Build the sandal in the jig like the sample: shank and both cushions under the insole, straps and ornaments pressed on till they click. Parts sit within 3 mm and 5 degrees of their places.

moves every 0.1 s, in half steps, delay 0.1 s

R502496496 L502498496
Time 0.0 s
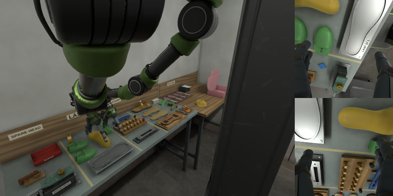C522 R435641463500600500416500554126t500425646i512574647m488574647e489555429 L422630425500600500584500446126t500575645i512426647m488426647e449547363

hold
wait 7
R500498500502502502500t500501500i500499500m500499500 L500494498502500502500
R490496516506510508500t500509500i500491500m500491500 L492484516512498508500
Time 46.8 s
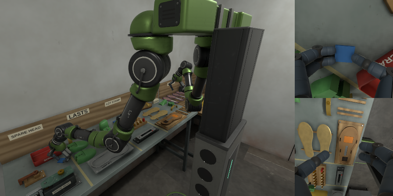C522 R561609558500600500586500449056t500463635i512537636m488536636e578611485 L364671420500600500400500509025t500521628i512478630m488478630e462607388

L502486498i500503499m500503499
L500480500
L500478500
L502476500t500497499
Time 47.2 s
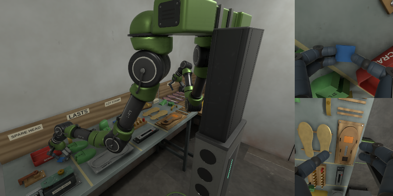C522 R561609558500600500586500449056t500463635i512537636m488536636e578611485 L364669420500600500400500509025t500521629i512479630m488479630e462607387

L500474498
L502474498
hold
L502490498
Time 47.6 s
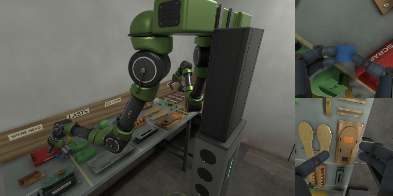C522 R561609558500600500586500449056t500463635i512537636m488536636e578611485 L364664420499600500400499509025t500521629i512479630m488479630e462607387

hold
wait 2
L500484500
L500466500
L502440500
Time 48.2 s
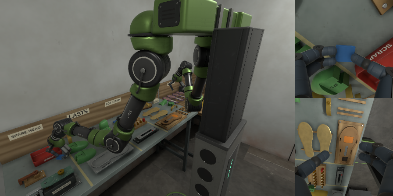C522 R561609558500600500586500449056t500463635i512537636m488536636e578611485 L364663420500600500400500509025t500521629i512479630m488479630e462607387

L510422504500502500500
L538410520500506500500
L572412539500508500500
L606428557500510500500
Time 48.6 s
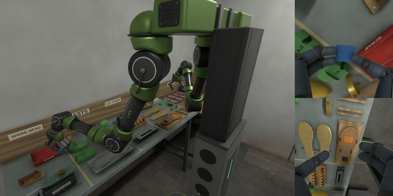C522 R561609558500600500586500449056t500463635i512537636m488536636e578611485 L367650422499600500401499510025t500521629i512479630m488479630e465609388

L624448569500512498500
L637470575500512498500
L641484577500514498500
L641494579502514498500
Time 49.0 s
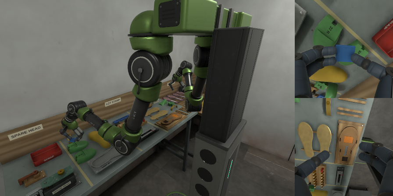C522 R561609558500600500586500449056t500463635i512537636m488536636e578611485 L389641434499600500402499517025t500521629i512479630m488479630e478613388

L641498579502516498500
L641500579500516498500
L641500577500516498500
L641500577500516498500
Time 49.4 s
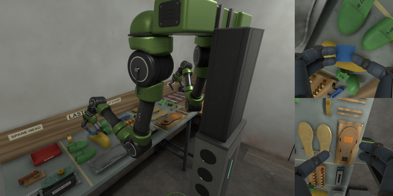C522 R561609558500600500586500449056t500463635i512537636m488536636e578611485 L414640449499600500404499527025t500521629i512479630m488479630e489615386

L641500577502518498500
L641500577502518498500
L641500577500518498500
L641500577500518498500
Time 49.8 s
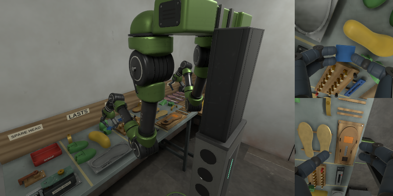C522 R561609558500600500586500449056t500463635i512537636m488536636e578611485 L439640463499600500407499537025t500521629i512479630m488479630e495616385

L641500579500518498500
L639500579502518498500
L639500577502518498500
L639498577502518498500
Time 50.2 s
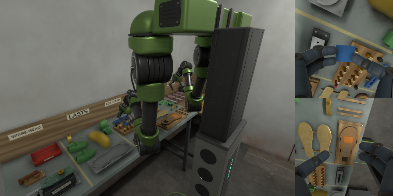C522 R561609558500600500586500449056t500463635i512537636m488536636e578611485 L464641477500600500412500547025t500521629i512479630m488479630e498615391

L641498577500518498500
L641498577500516498500
L641500577500516500500
L639500577502516500500t500496498i500502500m500502500
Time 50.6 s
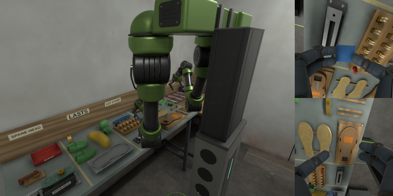C522 R561609558500600500586500449056t500463635i512537636m488536636e578611485 L489641491500600500417500556025t500521629i512479630m488479630e502613401

L639502577502516498500
L639508575502514498500
L637516575502514498500
L631534571502512498500
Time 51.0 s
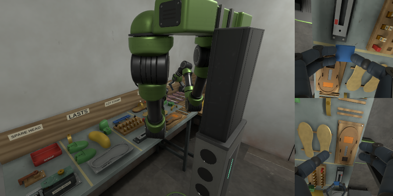C522 R561609558500600500586500449056t500463635i512537636m488536636e578611485 L513642505499600500423500563025t500521628i512479631m488479631e511607414

L620552565502512498500
L588574547500510498500
L554586528502508498500
L522582510
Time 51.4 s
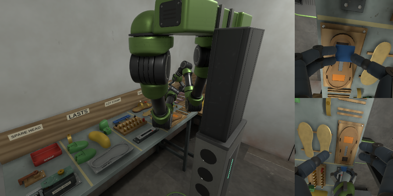C522 R561609558500600500586500449056t500463635i512537636m488536636e578611485 L533652517500600499427500569025t500521628i512478631m488478631e518601423

L506566500502504500500
L498540498
hold
hold
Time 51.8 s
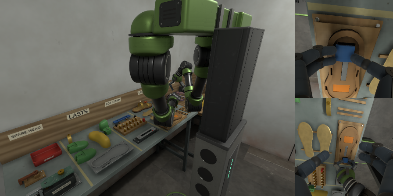C522 R561609558500600500586500449056t500463635i512537636m488536636e578611485 L535663517500600500429500570025t500521628i512478631m488478631e519600423

hold
hold
hold
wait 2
L498498496
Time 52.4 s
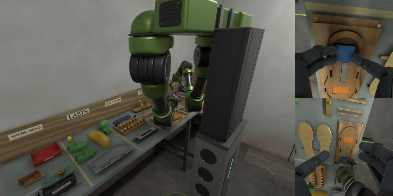C522 R561609558500600500586500449056t500463635i512537636m488536636e578611485 L534663518500600500429500570025t500521628i512478631m488478631e519600423

hold
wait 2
L500498498
L500500500500498500500
L500502500
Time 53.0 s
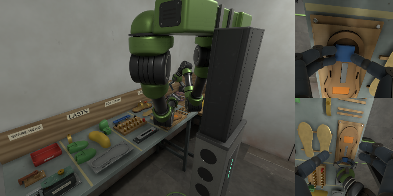C522 R561609558500600500586500449056t500463635i512537636m488536636e578611485 L534663517500600500428500570025t500521628i512478631m488478631e519600423

L500504500
L500504498
L500504498
hold
